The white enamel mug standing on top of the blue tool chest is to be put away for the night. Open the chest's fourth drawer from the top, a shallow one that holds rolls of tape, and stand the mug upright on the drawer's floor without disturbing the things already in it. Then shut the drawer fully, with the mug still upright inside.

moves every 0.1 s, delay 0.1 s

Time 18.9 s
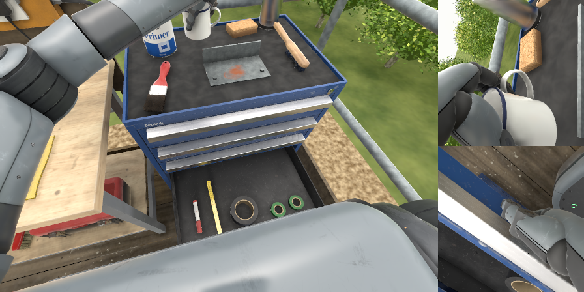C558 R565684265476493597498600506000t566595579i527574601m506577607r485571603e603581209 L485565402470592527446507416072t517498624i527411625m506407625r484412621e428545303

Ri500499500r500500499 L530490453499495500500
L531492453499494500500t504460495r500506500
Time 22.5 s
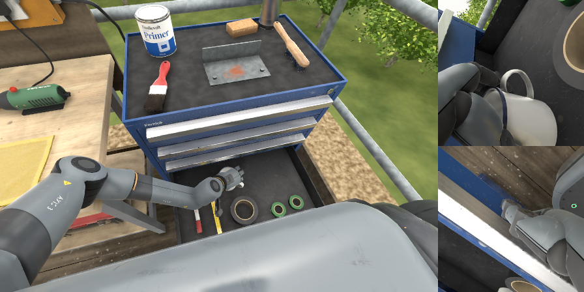C558 R565684266476493597498600506000t566595579i527574601m506577607r485571602e603581209 L509692325489592538410507458072t518498624i527411625m506408625r484412621e423593285

L500510500
L501504499500500500500t502460495i499521499r500506500
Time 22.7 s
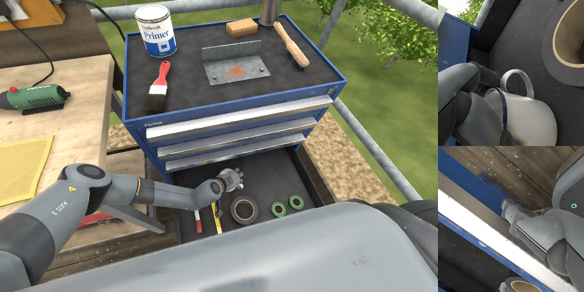C558 R565684266476493597498600506000t566595579i527574601m506577607r485571602e603581209 L509696325489592539410507458072t518498624i527411625m506408625r484412621e425596283

R500500500 L500499500500500500500
hold
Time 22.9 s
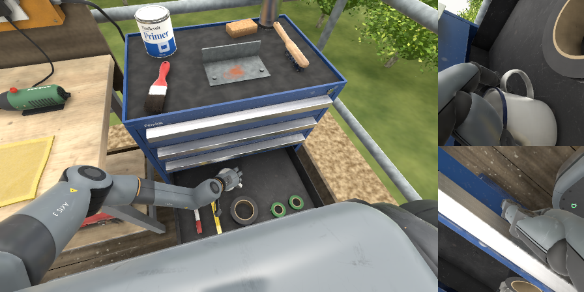C558 R565684265476493597498600506000t566595579i527574601m506577607r485571602e602581209 L508697326488591539410507458072t518498624i527411625m506408625r484412621e425597282

Ri500500501
hold
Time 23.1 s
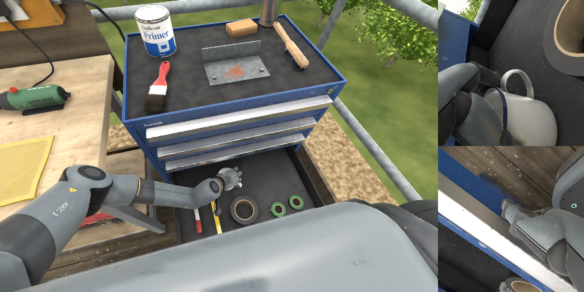C558 R565684266476493597498600506000t566595579i527573601m506577607r485571602e602581210 L508696327488591539410506458072t518498624i527411625m506408625r484412621e424597283

hold
L500500500
